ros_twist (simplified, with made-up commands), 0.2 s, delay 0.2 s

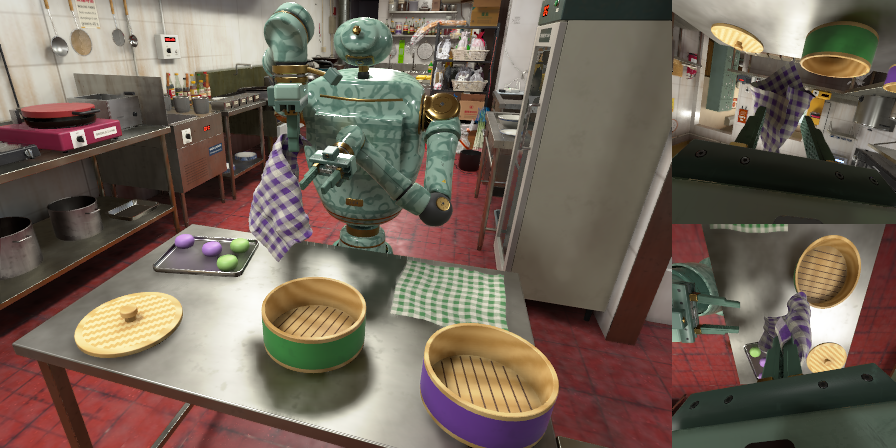R 605 -24 360, 0 2 -100, 98 22 1, 2. L 492 -22 235, 92 -21 -32, 23 97 0, 50. Base. Camera 1354 280 554, -87 -25 -42, -28 96 1

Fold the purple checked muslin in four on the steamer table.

right_twist: {linear: {x: 0.000, y: 0.000, z: 0.000}, angular: {x: 0.00, y: 0.00, z: 0.00}}
right_gripper: {position: 0.005}
left_twist: {linear: {x: 0.000, y: 0.000, z: 0.000}, angular: {x: 0.00, y: 0.00, z: 0.00}}
left_gripper: {position: 0.050}
cmd_vel: {linear: {x: 0.000, y: 0.000}, angular: {z: 0.00}}
